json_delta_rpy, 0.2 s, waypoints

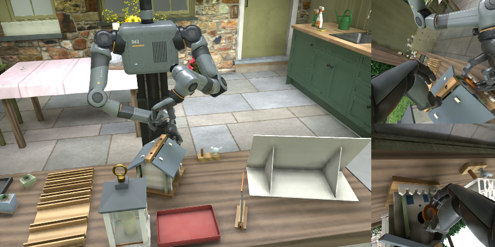R 478 32 929, 92 -40 1, 29 64 -71, 41, tips 17 15 124, 26 74 124, 6 73 125, -14 43 56. L 535 13 1071, 32 -13 -94, 39 92 1, 44, tips 17 -17 123, 26 -77 125, 6 -77 124, -13 -40 67. Base. Camera 1574 -22 1640, -87 11 -47, 15 99 -3

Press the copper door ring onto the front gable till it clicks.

{"right": {"position": {"x": 7.8, "y": -1.4, "z": -2.2}, "rotation": {"roll": 0.2, "pitch": 0.3, "yaw": 0.3}, "grip": 0.28, "thumb": {"thumb_x": 2.2, "thumb_y": 22.0, "thumb_z": -4.1}, "index": {"index_x": -0.9, "index_y": -11.5, "index_z": -2.2}, "middle": {"middle_x": 0.0, "middle_y": -10.6, "middle_z": -3.0}, "ring": {"ring_x": 0.1, "ring_y": 0.0, "ring_z": -0.1}}, "left": {"position": {"x": -0.6, "y": 0.0, "z": 0.3}, "thumb": {"thumb_x": -0.7, "thumb_y": 0.3, "thumb_z": 0.3}, "index": {"index_x": 0.1, "index_y": 0.1, "index_z": 0.0}, "middle": {"middle_x": 0.0, "middle_y": 0.1, "middle_z": 0.0}, "ring": {"ring_x": 0.0, "ring_y": -0.3, "ring_z": 0.4}}}
